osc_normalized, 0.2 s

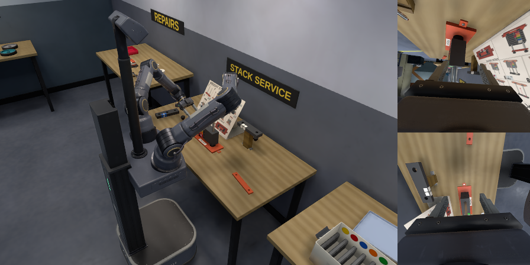R 510 -71 1051, -1 0 -100, -100 0 1, 76. L 512 305 858, 19 -81 -55, 97 23 -1, 76. Base. Camera -383 -1133 1897, 45 68 -58, 84 -55 0

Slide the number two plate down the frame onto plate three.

[0.001, -0.070, -0.018, 0.000, 0.000, 0.000, -0.38, -0.011, 0.282, -0.050, 0.178, 0.066, 0.273, -0.38, 0.000, 0.000, 0.000]
